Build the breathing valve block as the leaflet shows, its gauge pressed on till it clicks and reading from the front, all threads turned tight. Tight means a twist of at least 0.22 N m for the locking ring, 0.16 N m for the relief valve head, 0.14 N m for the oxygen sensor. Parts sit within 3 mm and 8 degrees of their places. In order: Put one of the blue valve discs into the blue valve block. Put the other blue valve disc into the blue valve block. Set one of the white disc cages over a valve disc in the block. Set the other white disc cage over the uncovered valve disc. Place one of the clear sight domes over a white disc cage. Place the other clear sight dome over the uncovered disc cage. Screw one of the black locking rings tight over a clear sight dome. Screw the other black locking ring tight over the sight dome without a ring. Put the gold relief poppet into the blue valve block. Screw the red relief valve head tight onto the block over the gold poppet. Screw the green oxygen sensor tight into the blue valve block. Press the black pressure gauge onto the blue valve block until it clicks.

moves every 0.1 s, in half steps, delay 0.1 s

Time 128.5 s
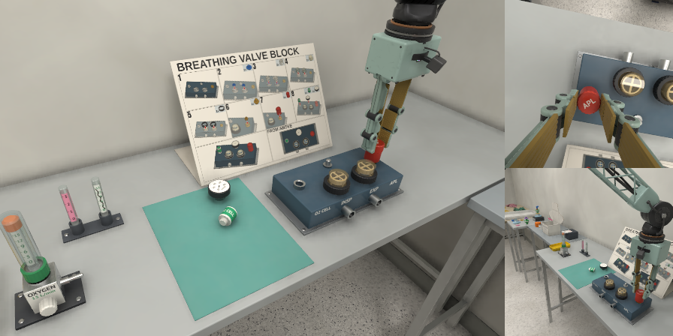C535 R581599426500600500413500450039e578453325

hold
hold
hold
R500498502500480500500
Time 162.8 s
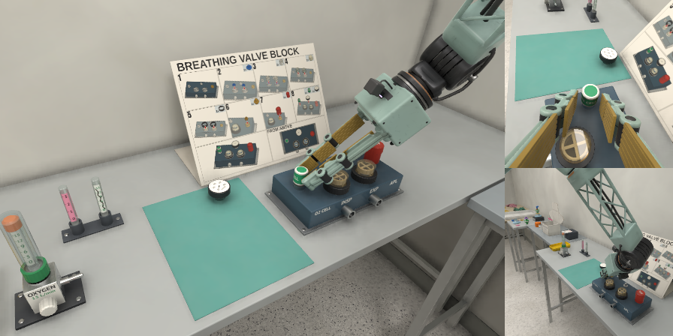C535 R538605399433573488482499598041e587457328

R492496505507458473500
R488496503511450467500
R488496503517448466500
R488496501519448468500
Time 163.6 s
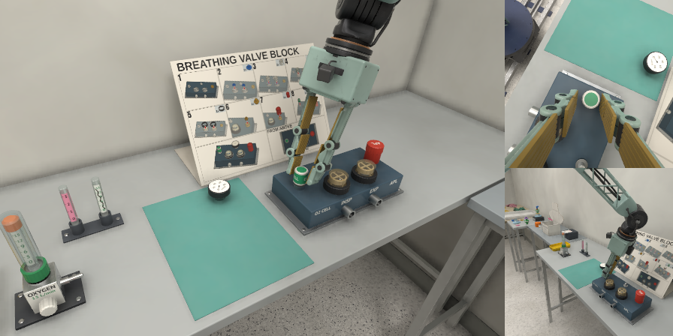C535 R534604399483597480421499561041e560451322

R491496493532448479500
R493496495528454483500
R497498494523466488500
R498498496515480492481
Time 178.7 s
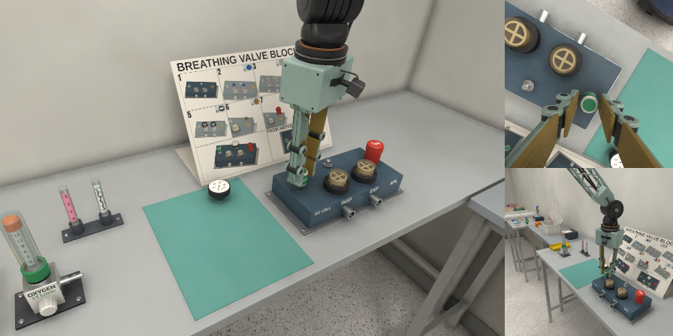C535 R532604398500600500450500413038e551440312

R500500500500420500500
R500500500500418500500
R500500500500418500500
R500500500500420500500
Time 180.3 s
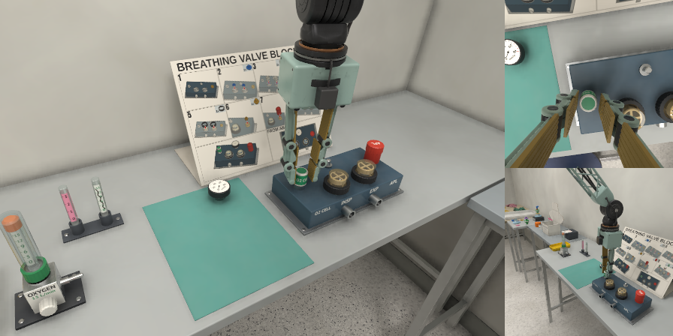C535 R532604398500600500593500538038e551440312

R500500500500420500500
R500500500500420500500
R500500500500420500500
R500500500500418500500
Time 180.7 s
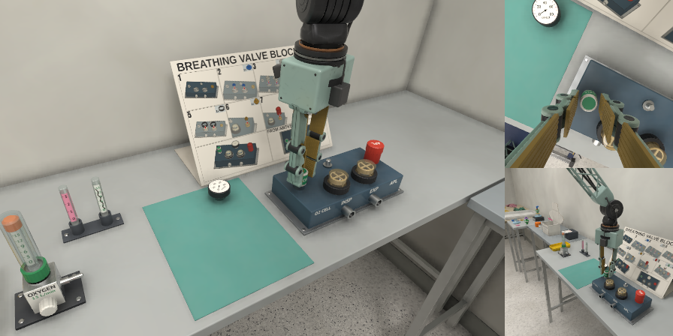C535 R532604398500600500554500584038e551440312

R500500500500418500500
R500500500500420500500
R500500500500420500500
R500500500500420500500
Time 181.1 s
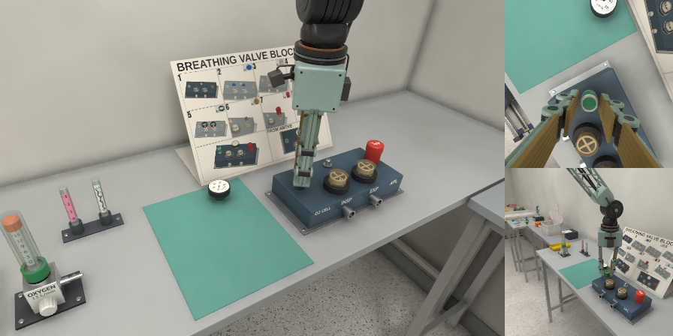C535 R532604398500600500495500600038e551440312

R500500500500420500500
R500500500500420500500
R500500500500420500500
R500500500500420500500
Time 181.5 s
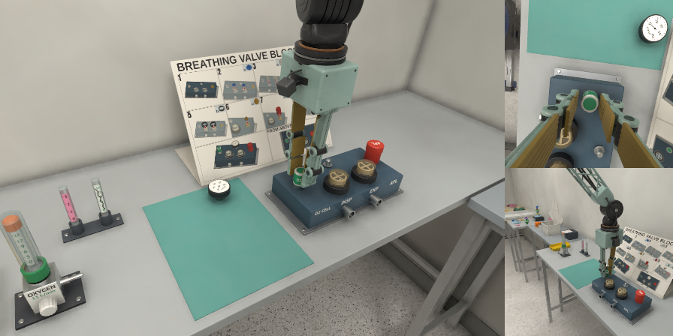C535 R532604398500600500438500578038e551440312

R500500500500422500500
R500500500500432500500
R500500500500446500500
R500500500500466500500
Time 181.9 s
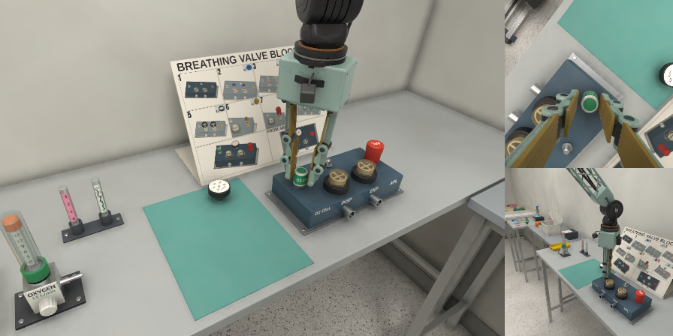C535 R532604398500600500407500537038e550440312

R500500500500482500500
R500500500500492500500
hold
hold
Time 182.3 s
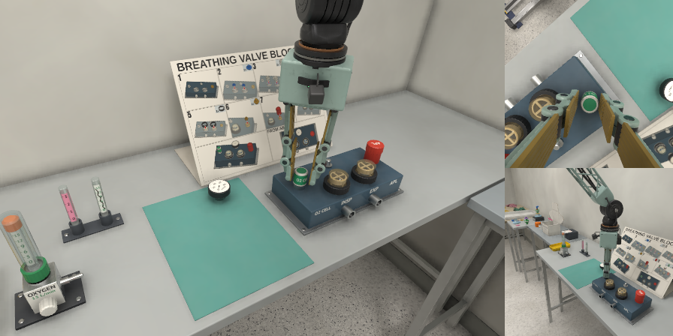C535 R532604398500600500404500529038e550440312

R500500500500500500484
hold
hold
hold
hold
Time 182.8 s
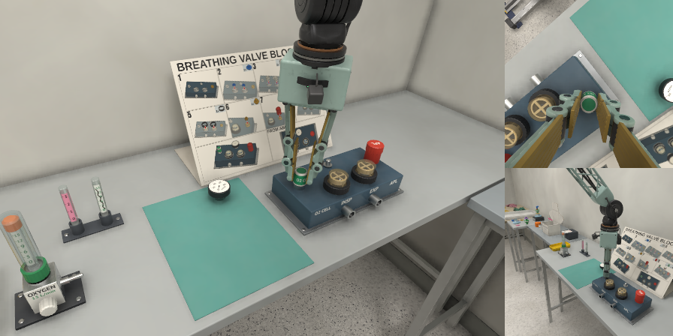C535 R532604398500600500404500528028e550440312

hold
R502498500500502500490
hold
hold
hold
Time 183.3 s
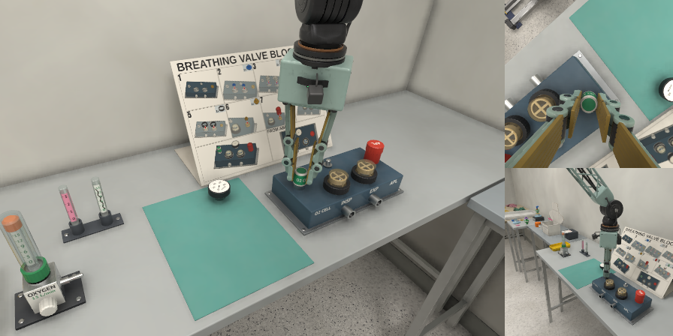C535 R532604398500600500404500529028e550440312

hold
R502500500500534500500
R502500500500568500500
R502500500500582500500
R502500500500582500500
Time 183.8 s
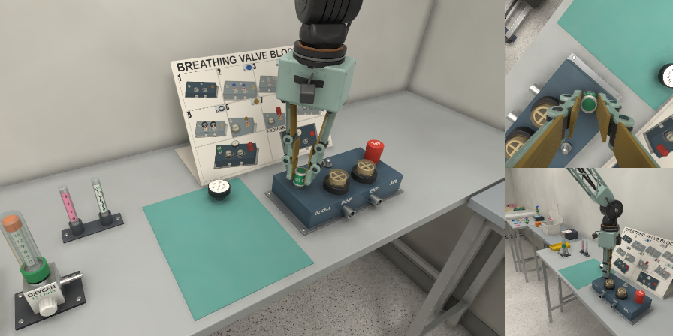C535 R532604398500600500419500558028e550440312

R502500500500582500500
R502500500500582500500
R504500500500582500500
R504500500500582500500
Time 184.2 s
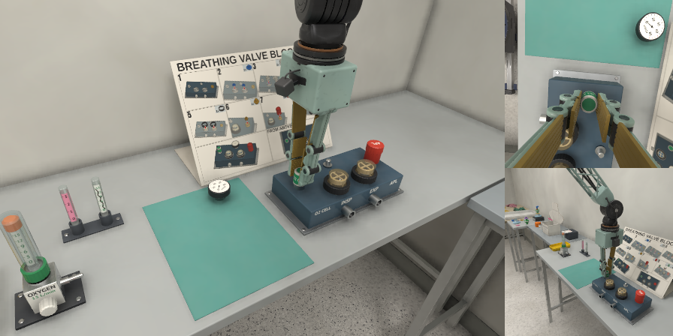C535 R532604398500600500467500595028e550440312

R502500500500582500500
R502500500500582500500
R502500500500582500500
R504500500500584500500
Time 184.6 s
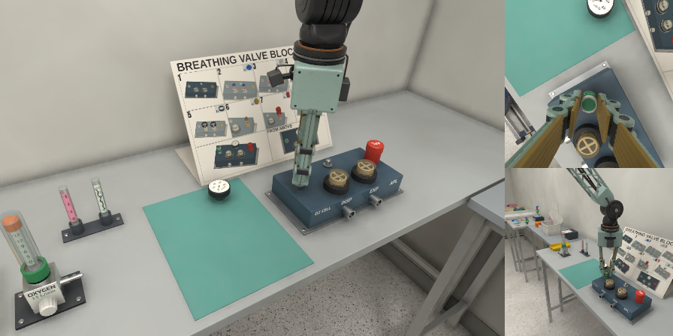C535 R532604398500600500528500596028e550440312

R504500498500584500500
R504500498500582500500
R502500498500580500500
R502500498500582498500
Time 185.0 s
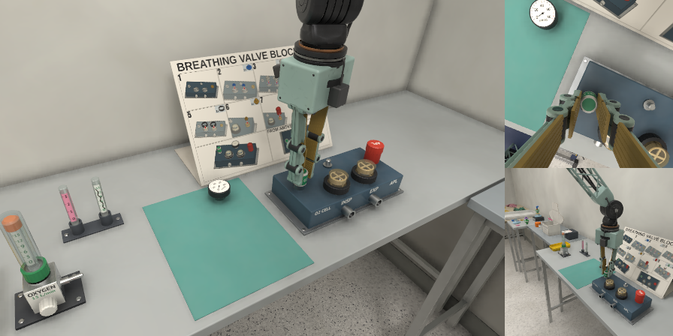C535 R532604398499600500579500562028e551440312

R502500498500582498500
R504500498500584500500
R504500498498582500500
R502500498498582500500
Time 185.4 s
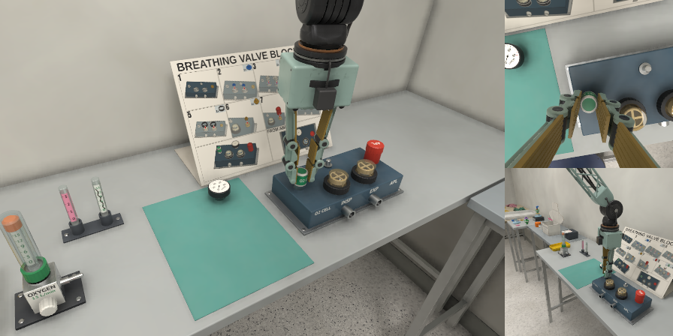C535 R532604398500600501600500504028e551440312

R502500498500582500500
R502500498500582500500
R502500498498582500500
R502500498498582500500
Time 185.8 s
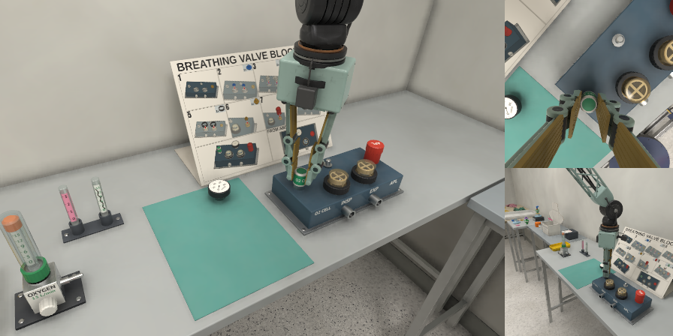C535 R532604398500600500584500446028e550440312

R502500498500582500500
R502500498500584500500
R502500498498582500500
R502500500500582500500
